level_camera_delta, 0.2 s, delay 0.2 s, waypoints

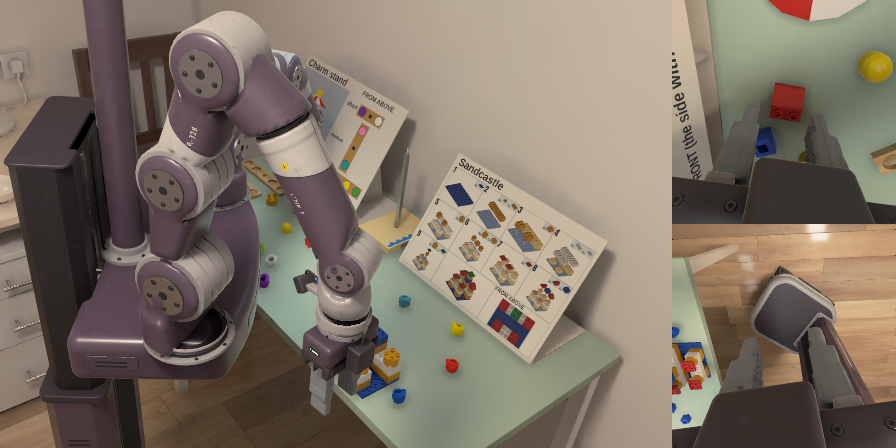R 52 736 678, -1 100 0, -69 -1 -72, 42. L -12 999 1598, 0 100 1, -86 1 -52, 42. Base. Camera 1057, 4 56 83, 100 -7 0

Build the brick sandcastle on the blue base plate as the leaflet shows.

R500500499500500500500 L498534496500499500500 B500500500
